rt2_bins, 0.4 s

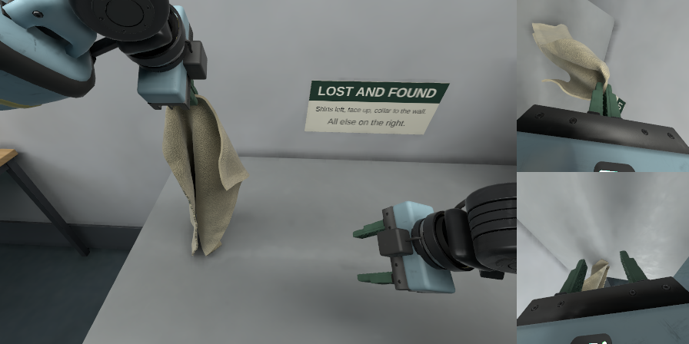R 372 -180 233, 38 34 -86, -92 8 -37, 61. L 532 113 449, 67 0 -74, 74 -1 67, 3. Base. Head 0 40. Camera 152 1 604, 77 0 -64, 0 -100 0

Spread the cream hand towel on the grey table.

0 128 128 128 128 128 128 114 128 128 128 128 128 128 243 121 84 126 128 128
